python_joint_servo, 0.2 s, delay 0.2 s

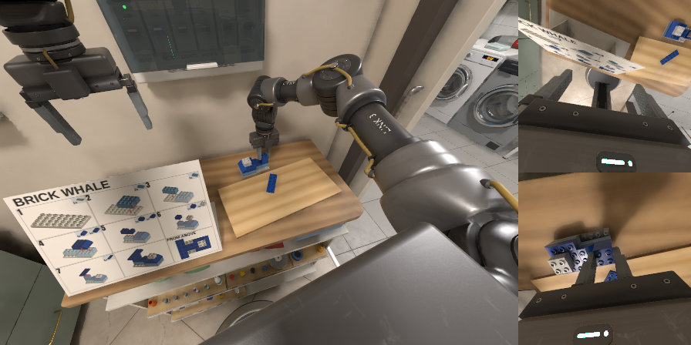R joints 98 20 -124 62 -65 21 -46, 648 -289 64, 0 0 -100, -1 -100 0, 30. L joints 156 -1 -146 96 -27 61 -172, 496 102 402, 0 0 -100, 0 -100 0, 110. Torso joints 744. Head -24 48. Camera 121 -31 598, 62 -27 -74, -41 -91 0
right.servo_j([1.712, 0.356, -2.168, 1.076, -1.135, 0.369, -0.799])
right.gripper.move(0.030)
left.servo_j([2.715, -0.009, -2.555, 1.671, -0.470, 1.058, -3.011])
left.gripper.move(0.110)
torso.move(0.744)
head.move(-0.419, 0.833)

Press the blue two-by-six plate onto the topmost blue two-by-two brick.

right.servo_j([1.728, 0.363, -2.162, 1.095, -1.146, 0.367, -0.793])
right.gripper.move(0.041)
left.servo_j([2.716, -0.009, -2.555, 1.670, -0.470, 1.059, -3.011])
